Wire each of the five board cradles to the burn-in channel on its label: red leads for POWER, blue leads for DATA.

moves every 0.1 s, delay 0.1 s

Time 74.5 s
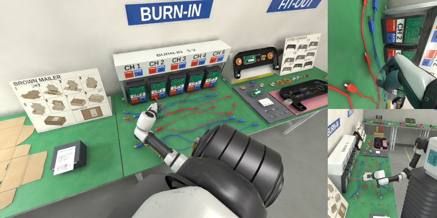C549 R502664378563570535452500587011t515528625i515565626m507543574r490541567l478539559e537636282 E451549

R519494509500497500500
R524497511500496500500
R520501508500497500500
R512502504
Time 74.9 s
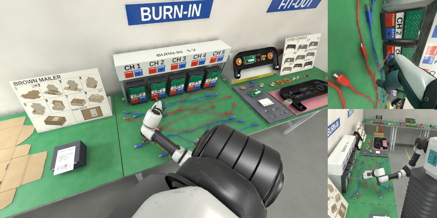C549 R510663382561570537448500585011t515528625i515565626m507543574r490541567l478539559e547634286 E451549

R504500501
hold
hold
R502503501
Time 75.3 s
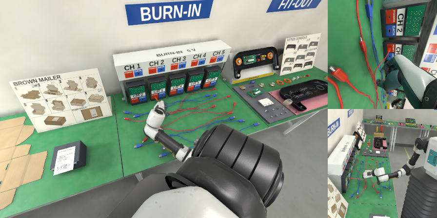C549 R511664382561570538448500585011t515528625i515565626m507543574r490541567l478539559e549634286 E451549

R506507504500502499500
R509511505500503499500
R508512506500503500500
R507512505
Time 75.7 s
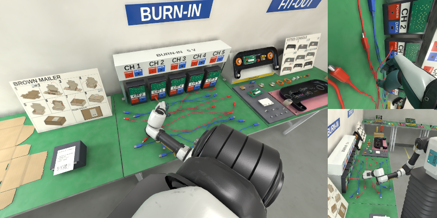C549 R514668384563569535450500587011t515528625i515565626m507543574r490541567l478539559e549633287 E451549

R506511504t500505500i500495500
R503508502
R501505500t500505500i500494500
R500502499t500505500i501494500
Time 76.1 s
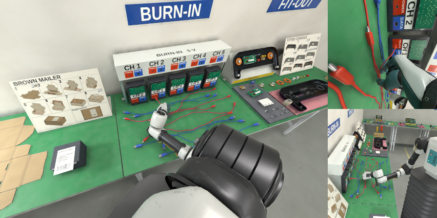C549 R516672385563569535451500587004t515533625i515561626m507543574r490541567l478539559e550633288 E451549

Rt500505500i501494500
Rt500505500i501492500
Rt500505500i502491499
Rt500505500i502489498
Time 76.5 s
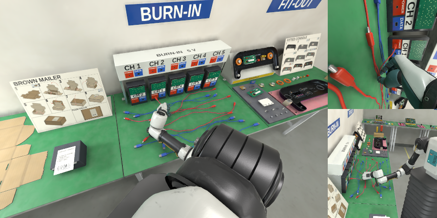C549 R516671386563569536451500587000t515539625i516558627m507543574r490541567l478539559e550633288 E451549

Rt500505500i501494498
Rt500506500
hold
Rt500504498i502491497
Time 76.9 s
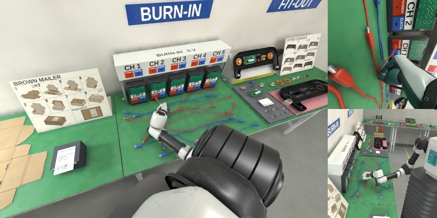C549 R516671386562569536451500587000t515544625i515559627m507543574r490541567l478539559e550633288 E451549

Rt501511496i503482495m500500498r500500498l501501499
Rt501516493i504475491m500500497r500500497l501500497
Rt502517493i505474490m500500497r500500497l501500497
Rm500500497r500500497
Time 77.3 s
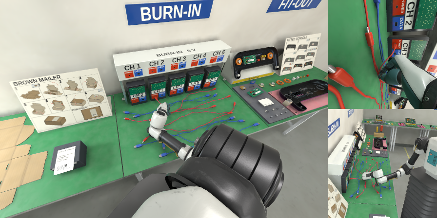C549 R516671386562569536451499587000t515547624i517557627m507543572r490540564l479539557e550633288 E451549

Rm500500497r500500497l501500498
Rm500500497r500500497l500500498
Rm500500497r500500497l500500498
Rm500500497r500500497l500500498
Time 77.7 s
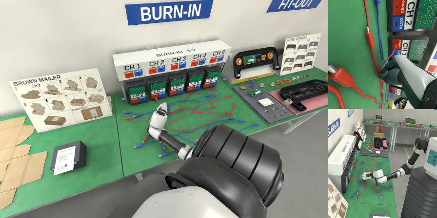C549 R516671386562569536451499587000t515548624i516556627m507544568r490540560l479539554e550633288 E451549

R500498499500500500500m500500497l500501498
Rm500500497r500501498
Rl500501499
Rt502515494m500501498r499501498l500501499
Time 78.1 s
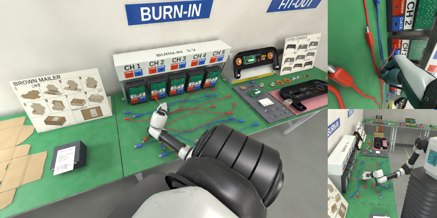C549 R516671386562569536451499587000t515547624i516556627m507544564r490541558l479540552e550633288 E451549

Ri504477491
R500500499t502509496i503482493m500500501r500500501l500500501
R501501498t501496499i501496497m500498504r500498503
Rt500484501i499508499m500498508r500499505l500499504
R501501498499501499500t501482501i499510499m500500505
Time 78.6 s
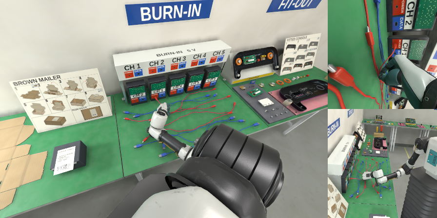C549 R516672385562569536451499587000t515542623i516557625m507543568r490540560l478540554e551633288 E451549

Rt500485501i499510500m500500502r500500503l501498504
R499499499t500494500i499509500m500500502r500500502l501498503
Ri499509501r500500502
Ri499508501m500500502r500500502l500500502
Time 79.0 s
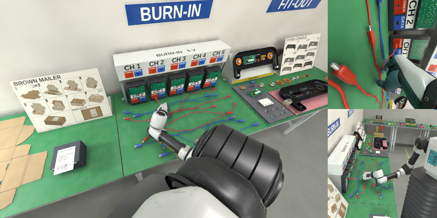C549 R516672385563569535451501587010t515528624i515564624m507543572r490540564l479538558e550633288 E451549

Ri499507501m500500502r500500502
R498496500m499501502r500500502l500501501
R499492500
R499488500i500502501
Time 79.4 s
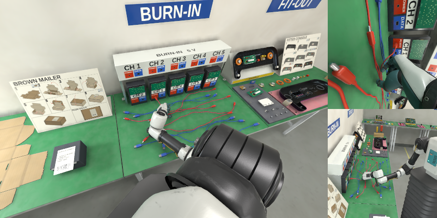C549 R516671385563569535451500587014t515528624i515570625m506544574r490540566l478539559e550633288 E451549

R498488499i500497500
R496489498i500495500
R493489495
R489487493
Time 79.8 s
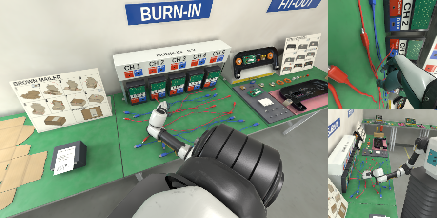C549 R515667384563569535451501587012t515528624i515567626m506544574r490540566l479539559e550633288 E451549

R487488493
R488490494i500499500
R492495495
hold
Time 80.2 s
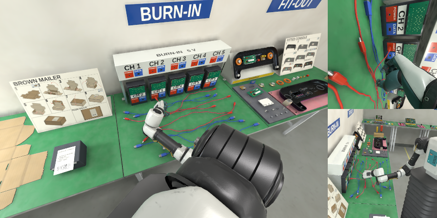C549 R511664382563569535451500587012t515528624i515566626m506544574r490540566l479539559e546634287 E451549

R499499499
hold
hold
R508490503500502500500
R518482507500504500500
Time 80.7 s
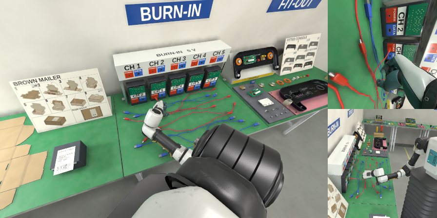C549 R511663382564569534452501588011t515528624i515566626m506544574r490540566l479539559e546634287 E451549

R531474513500507500500
R542474517500510500500
R551479522500513500500
R556489524500515500500
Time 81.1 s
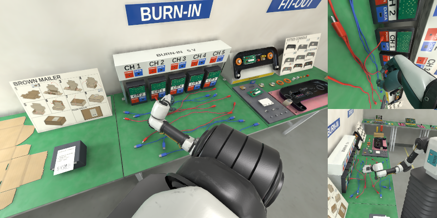C549 R527654389567569526463500593011t515528624i515566626m506544574r490540566l479539559e560626298 E451549

R551506521500514500500
R541519516501511500500
R526525510501507500500
R514522505
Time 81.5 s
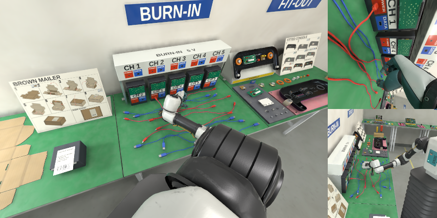C549 R544660395570570516478500598011t515528624i515566626m506544574r490540566l479539559e568619304 E451549

R505513502500501500500
R501504500
hold
hold
